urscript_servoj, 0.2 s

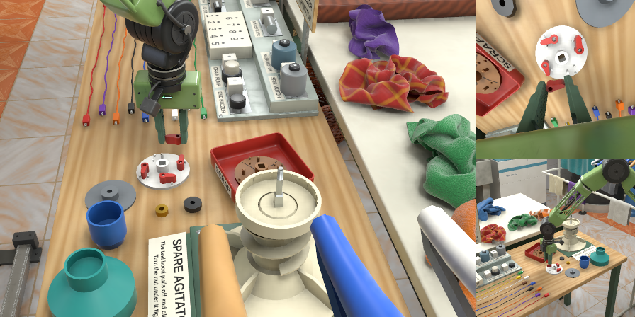R joints -14 45 98 0 38 -37, 871 208 52, 0 0 -100, -78 62 -1, 30. Torso joints 530. Camera 480 -495 665, 47 61 -64, 79 -61 1
servoj([-0.2528, 0.7804, 1.7025, -0.0082, 0.6556, -0.6392])
rq_move(181)
set_torso([0.530])

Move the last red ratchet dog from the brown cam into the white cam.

servoj([-0.2825, 0.7785, 1.7471, -0.0028, 0.6183, -0.6141])
rq_move(187)
